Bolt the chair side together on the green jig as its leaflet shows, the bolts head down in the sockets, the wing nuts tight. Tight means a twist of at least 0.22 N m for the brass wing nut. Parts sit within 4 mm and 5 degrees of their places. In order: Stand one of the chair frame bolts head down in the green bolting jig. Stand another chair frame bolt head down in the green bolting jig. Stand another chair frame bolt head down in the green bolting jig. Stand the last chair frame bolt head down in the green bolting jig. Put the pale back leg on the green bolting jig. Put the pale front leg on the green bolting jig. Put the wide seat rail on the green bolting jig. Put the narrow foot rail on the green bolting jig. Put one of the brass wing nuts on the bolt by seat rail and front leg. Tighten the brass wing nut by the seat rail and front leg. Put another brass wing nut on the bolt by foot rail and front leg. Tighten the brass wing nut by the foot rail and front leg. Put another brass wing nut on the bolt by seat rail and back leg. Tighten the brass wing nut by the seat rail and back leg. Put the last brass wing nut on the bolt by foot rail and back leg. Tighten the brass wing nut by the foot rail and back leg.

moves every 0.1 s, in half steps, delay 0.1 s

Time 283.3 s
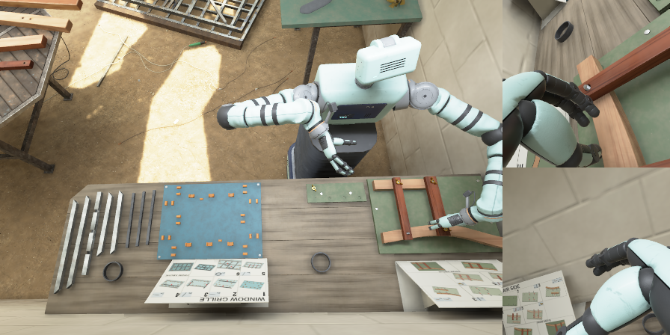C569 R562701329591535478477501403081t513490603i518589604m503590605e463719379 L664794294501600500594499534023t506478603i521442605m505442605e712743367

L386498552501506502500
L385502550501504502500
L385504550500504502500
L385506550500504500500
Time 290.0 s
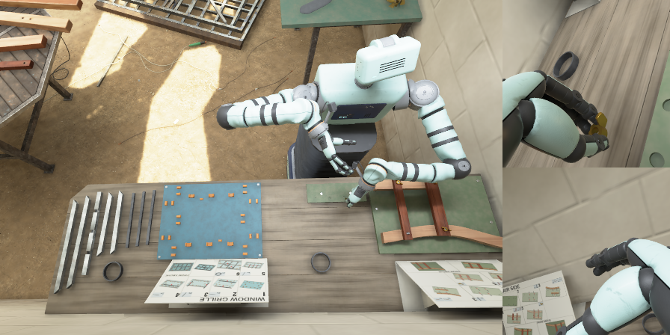C569 R561701329591534478477501403081t513490603i518589604m503590605e463719380 L588798318499600501550500587008t513474605i520453606m505453605e675752340

L604486439500428498500
L604488437500426498500
L604490437499426498500
L604494437499426498500
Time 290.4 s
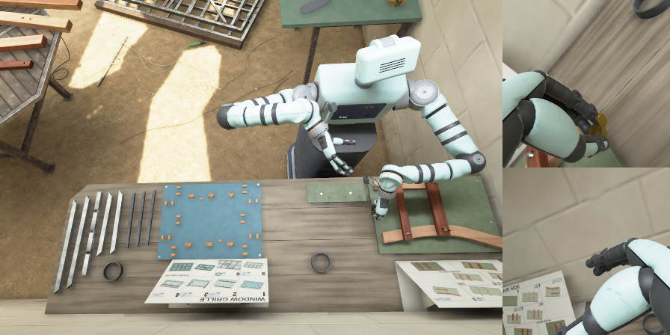C569 R562701329591534478477501403081t513490603i518589604m503590605e463719380 L611795305499600501497499600008t513474605i520453606m505453605e684746343

L604498437500426498500
L597500442500432498500
L586502451499440498500
L567502461499452498500
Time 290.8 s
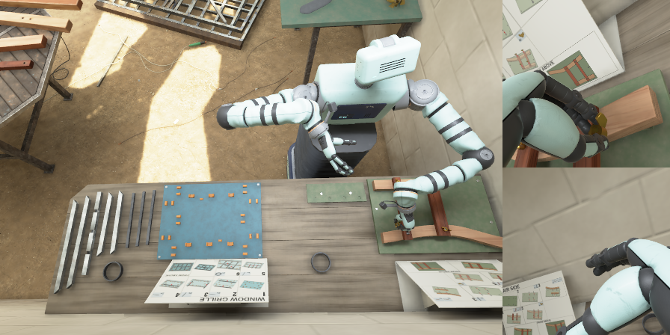C569 R562701329591534478476501403081t513490603i518589604m503590605e463719379 L633795291499600501446499584008t513474605i520453606m505453605e687742344

L548500475498468500500
L528498486498482500500
hold
L502498500500498498500m500501500
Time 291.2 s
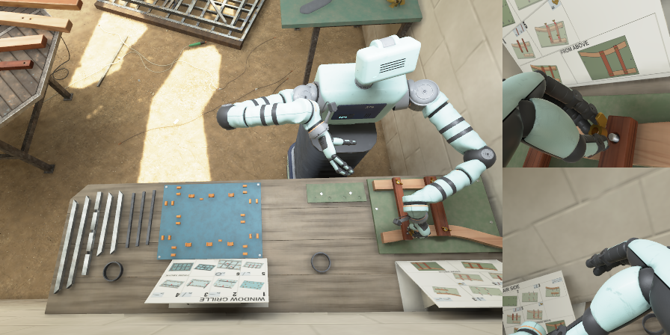C569 R562701329591534478476501403081t513490603i518589604m503590605e463719380 L644795285499600500426499567008t513474605i520453606m505453605e687740344

hold
hold
L501510502498484501500
L503520503498468501500t501495498i499504498m501500500
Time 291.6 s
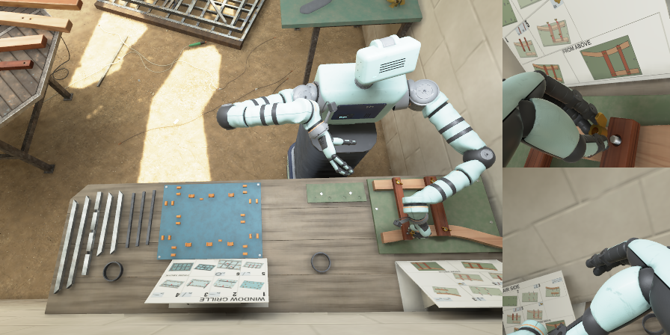C569 R562701329591534478476501403081t513490603i518589604m503590605e463719380 L644795285500600500425500566008t513474605i520453606m505452605e687740344

L503518503498470500500
L501512502498482500500
L499506504498492500500m499501500
L501504504
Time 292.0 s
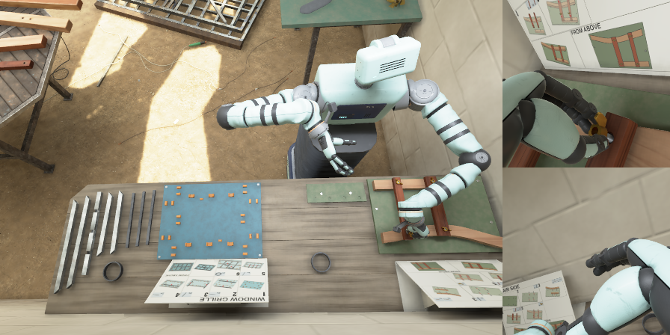C569 R562701329591534478476501403081t513490603i518589604m503590605e463719380 L644800285500600499413500550009t513474604i520453605m506452605e683741342

L501502502
L501502502
hold
hold
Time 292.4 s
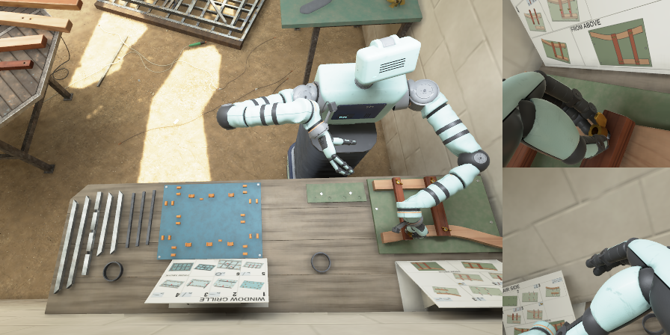C569 R562701330591534478476501403081t513490603i518589604m503590605e463719380 L644801285500600499413501549009t513474604i520453605m505452606e683742341

hold
hold
L502498500501548502500
L502500500501596502500
L503498503500612500500t501494499i499505499
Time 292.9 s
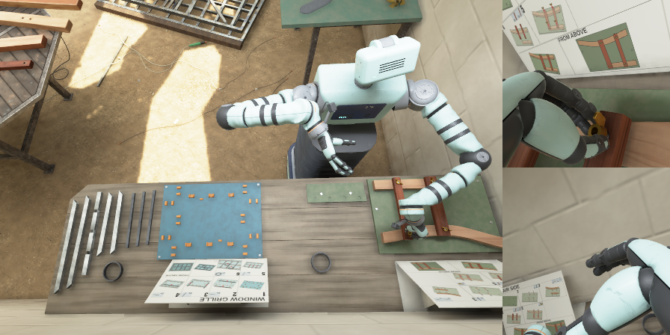C569 R561701329591534478477501403081t513490603i518589604m503590605e463719380 L644801285499600500428499569009t513474604i520453605m505452605e686743343

L501498504498616500500t500493499
L500500502500616502500i499506498m500501499
L501500502500616502500m500502498
L501500502500610502500
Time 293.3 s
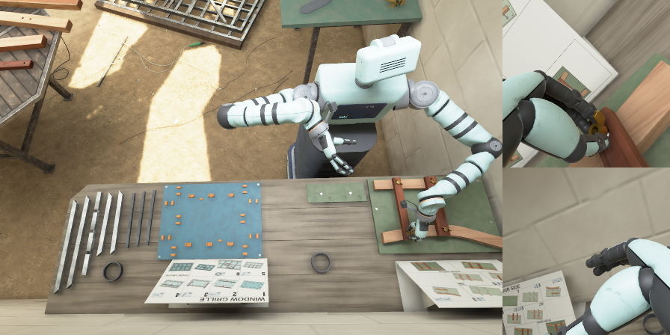C569 R562701330591534478477501403081t513490603i518589604m503590605e463719380 L644801285500600501507499600009t514474605i520453606m505453605e701746355

L501500502500604502500
L502498500500602502500
L502498500500602502500
L502498500501606502500
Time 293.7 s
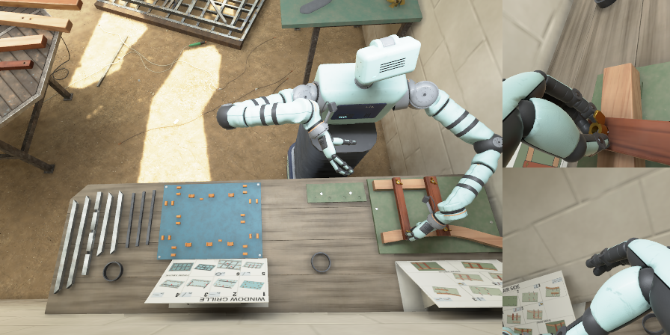C569 R562701330591534478476501403081t513490603i518589604m503590605e463719379 L644801285501600501576499565008t514473605i520452606m505453604e704746358

L501498502501612502500t498494498i499507498m500501500
L501498502501616502500
L501498502501616502500
L501498502500590500500
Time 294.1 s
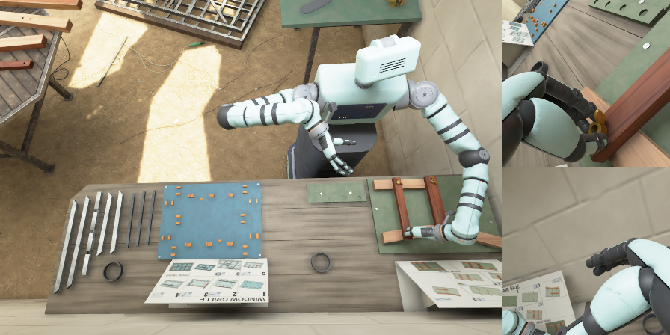C569 R562701329591535478476501403081t513490603i518589604m503590605e463719379 L644801285500600502599500486008t513472604i521452606m505452605e692752349

L501498504498542500500
hold
L503498503500502498500
hold
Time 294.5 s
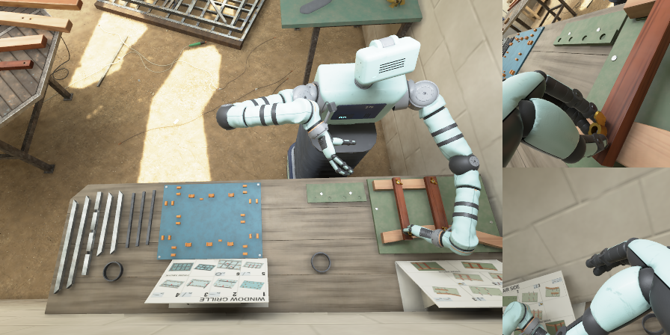C569 R561701330591534478476501403081t513490603i518589604m503590605e463719380 L644801285500600501591501458008t512473604i521453606m505452605e681752342

hold
L501496502495522495500t500497500i499504499m500501500
L500492502490542489500t500499500i500499500m500500501
L498490500489548487500t500501500m500499500
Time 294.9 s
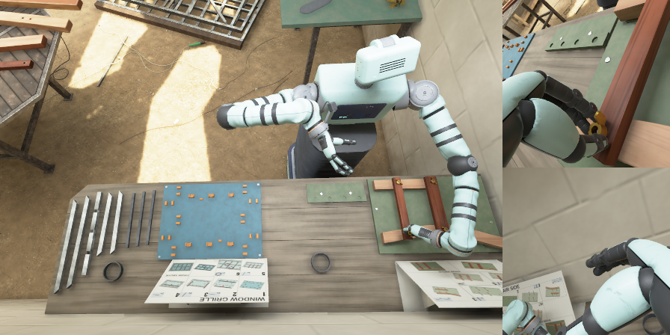C569 R562701330591534478476501403081t513490603i518589604m503590605e463719380 L644801285503600499585497447009t512473604i521452606m505452605e679751341

L498490501490538489500t500502500i500499500m500498500
L498482501494482492500t500503500i499500499m500497499
L502474500497422495500t500504500i499499499m500497500
L506472500500394500500i500494499m500495500
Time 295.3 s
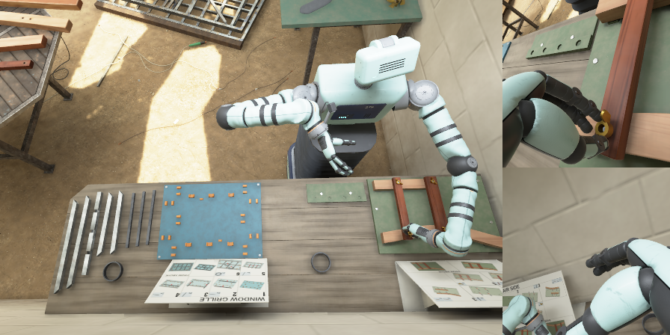C569 R561701329591534478477501403081t513490603i518589604m503590605e463719380 L643799284511599493583487446013t512475604i521449606m505450605e677749340

L506472500500388502500t500501500i499494499
L504482501500388502500i499496499m500496500
L502492500499388504500i499499500
L504496501497388503500
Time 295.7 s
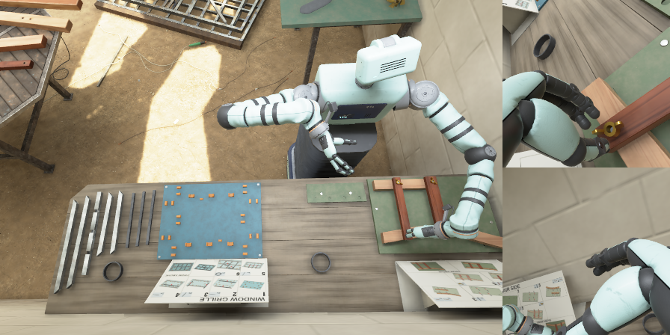C569 R562701330591535478477501403081t513490603i518589604m503590605e463719380 L645795284514599504596486526020t512477604i520444605m505445605e694747349

L503496503498386501500i500501500
L503496505500388502500
L503496505500390502500
L501496504498390501500
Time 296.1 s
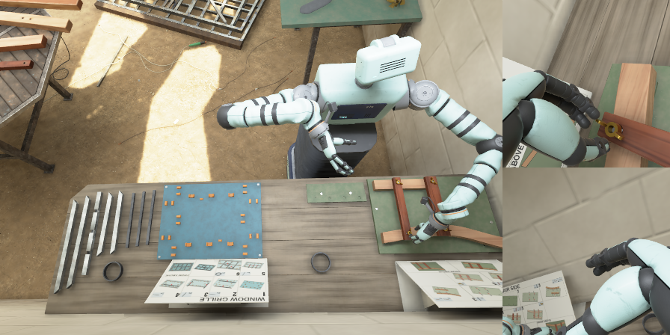C569 R562701330591534478477501403081t513490603i518589604m503590605e463719380 L645795285506599512543486589020t512477604i520444605m505444605e702740355

L501496504498388501500e475474477
L501496504498388500500
L501496504500388500500
L500498506500388500500
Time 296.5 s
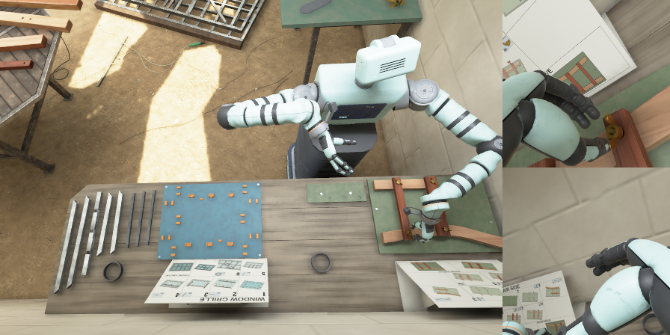C569 R562701329591535478476501403081t513490603i518589604m503590605e463719379 L645795285494599512461487591020t512477604i520445605m505444605e697735350

L498500508500398498500
L499518506501438496500
L499536504500486498500
L502526500500542500500
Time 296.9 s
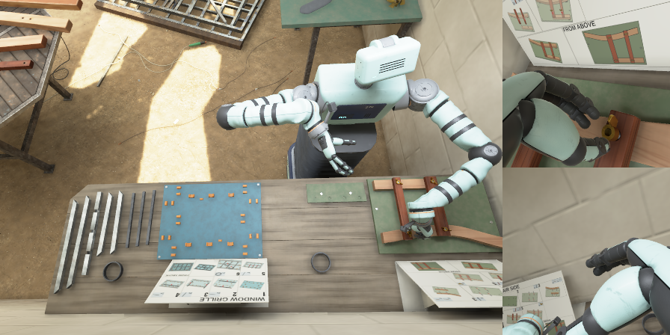C569 R561701329591534478476501403081t513490603i518589604m503590605e463719379 L645798286490599507417488554020t512477604i520445605m505444605e686732343

L502508499502588500500
L502500500500608500500e557520537
L502498500500612502500
L500496500500612502500
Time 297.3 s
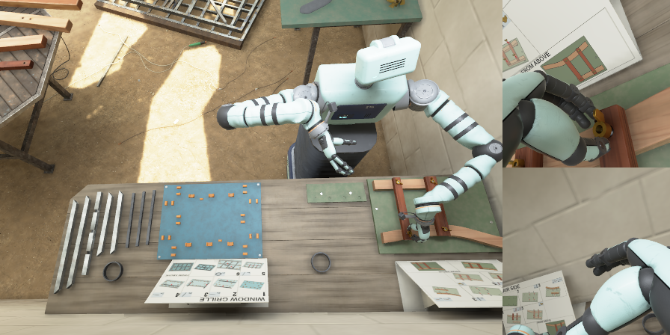C569 R562701330591534478477501403081t513490603i518589604m503590605e463719380 L645801285496599512467487593020t513477605i520444605m505444605e694737348

L500496498500612500500t499500500
L499496498500614500500
L498496500500614502500
L498496500499612504500t498500500
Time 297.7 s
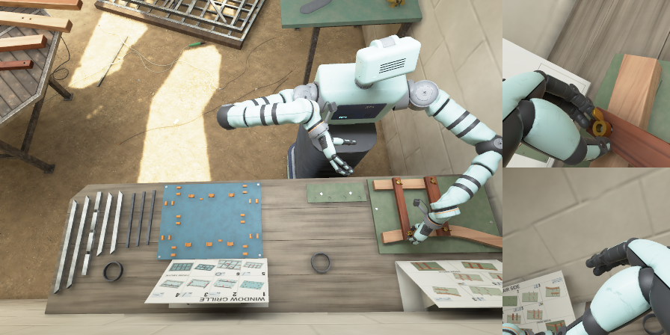C569 R562701329591534478476501403081t513490603i518589604m503590605e463719379 L645801285508599512549486586020t514477605i520444605m505444605e701740354

L498496501501610502500
L498496501501612502500
L495496503500614502500t498499500i500502500
L495496505500612502500t498499500
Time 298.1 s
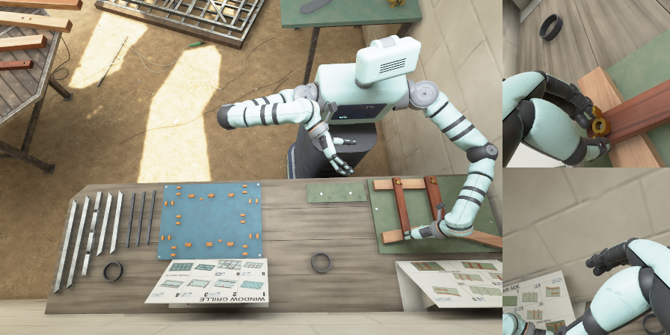C569 R562701329591535478476501403081t513490603i518589604m503590605e463719379 L645801284513599503597487520021t513477605i520443605m505444605e696747351

L495496505502610500500
L497496505500612500500
L499496506500604500500t499499499
L499496506500564500500i500502499
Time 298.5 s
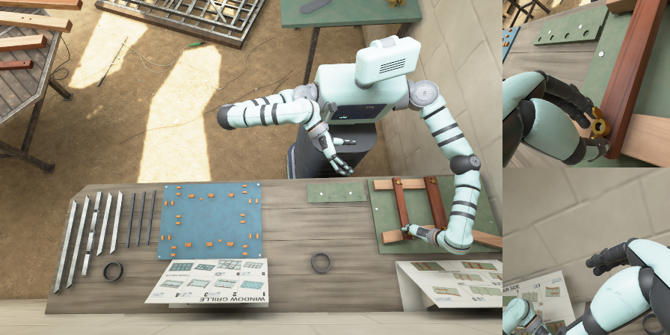C569 R562701329591535478476501403081t513490603i518589604m503590605e463719379 L644801284509599492580488441020t512477605i520444606m505444605e680750341

L499494504500522498500i500503499
hold
hold
Lt500499500
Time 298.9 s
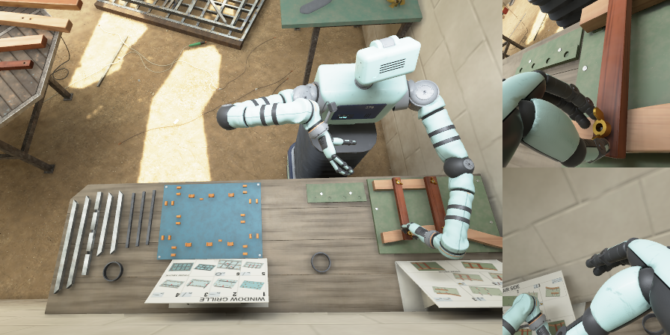C569 R562701329591534478476501403081t513490603i518589604m503590605e463719380 L643800284508599491567488427020t512477604i520445605m505444605e673749338

hold
L501492502500474500500i500501500
L502482500500428500500e554492522
L504474501498398500500
L506470501498390501500t501500500i500499500
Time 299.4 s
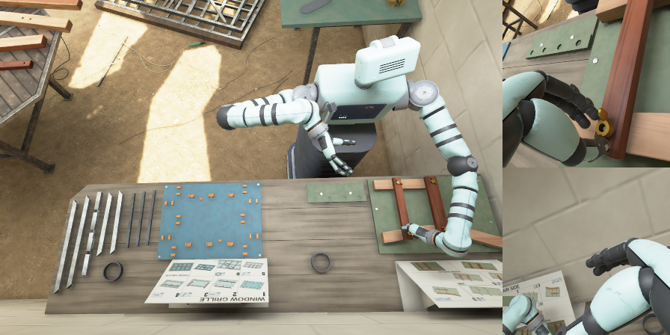C569 R561701329591534478477501403081t513490603i518589604m503590605e463719380 L643799284511599494584487447019t512477604i520446605m505444605e679748340

L506476501499388504500
L506488501500386502500
L504496501500386502500
L502496500498388501500
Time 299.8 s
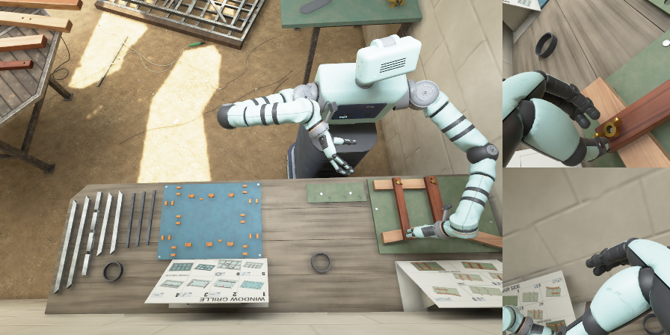C569 R562701330591534478477501403081t513490603i518589604m503590605e463719380 L645795284513599504595486528019t513477604i520445605m505444605e696744350

L503496503498388501500
L503496505498386501500e507458506
L503496505498388501500
L503496505498388501500
